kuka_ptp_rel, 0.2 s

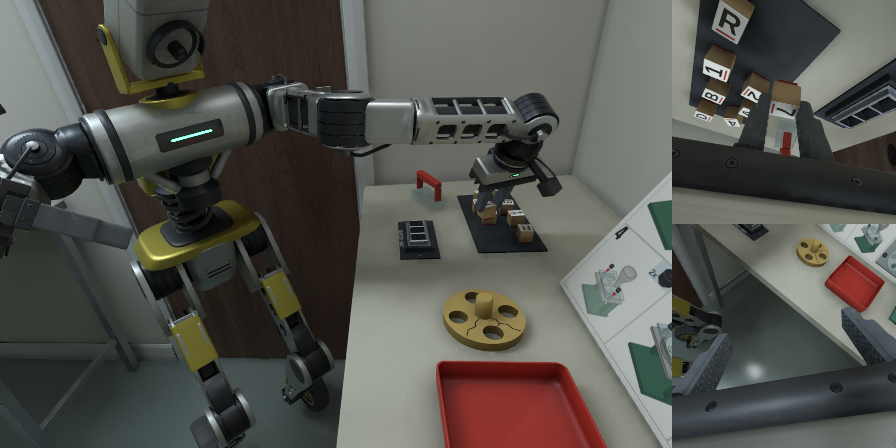R joints 44 54 -5 121 -69 92 -46, 370 -183 270, 19 77 -61, 93 6 36, 110. L joints 94 -14 99 72 59 87 -81, 434 441 84, -38 19 -91, -43 -90 0, 27. Torso joints 336. Camera 802 -188 452, -72 49 -49, 61 78 -11

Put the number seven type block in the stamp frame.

L: PTP_REL {A1 0.09, A2 1.02, A3 -0.21, A4 -0.97, A5 0.58, A6 3.51, A7 7.25}
L: GRIP(18.0)
